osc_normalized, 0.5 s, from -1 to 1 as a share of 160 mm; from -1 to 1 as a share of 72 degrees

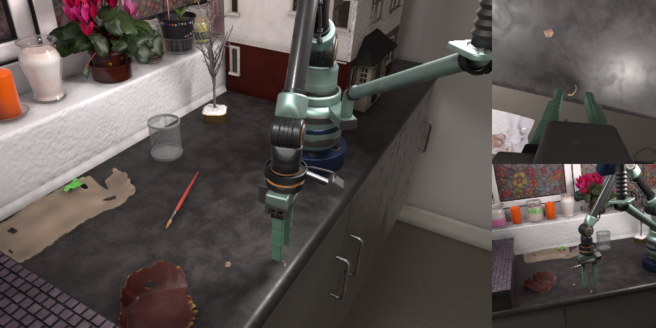R 186 348 40, 0 0 -100, -59 -81 0, 32. Camera 380 912 584, -19 -83 -53, -98 22 0

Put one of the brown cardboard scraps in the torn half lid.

[-0.003, 0.006, -0.056, 0.001, -0.001, -0.016, 0.20]
